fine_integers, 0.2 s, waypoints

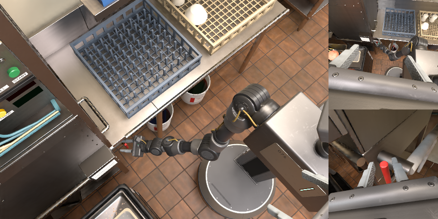R 503 -577 737, 64 -66 -39, -70 -71 4, 40. L 310 -32 1667, 9 -74 -66, -99 3 -17, 110. Camera 539 -183 2305, -21 -25 -95, -77 64 0
50348,-57657,73679,21373,-8468,13874,3994,30950,-3185,166708,16743,-18602,9220,11000

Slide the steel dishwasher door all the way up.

49529,-57148,74108,21548,-8153,14161,3994,30899,-3219,166716,16737,-18608,9222,11000
